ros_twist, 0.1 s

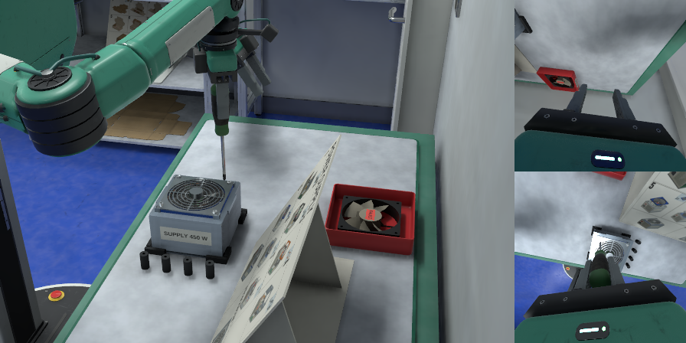R 549 -87 270, 1 0 -100, 40 -92 0, 29. L 564 184 202, 57 -5 -82, 8 100 0, 50. Base. Camera 860 -1146 795, -19 84 -52, 98 22 0

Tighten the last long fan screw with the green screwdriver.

right_twist: {linear: {x: -0.053, y: -0.053, z: -0.001}, angular: {x: -0.01, y: 0.00, z: 1.78}}
right_gripper: {position: 0.000}
left_twist: {linear: {x: 0.000, y: 0.000, z: 0.000}, angular: {x: 0.00, y: 0.00, z: 0.00}}
left_gripper: {position: 0.050}
cmd_vel: {linear: {x: 0.000, y: 0.000}, angular: {z: 0.00}}
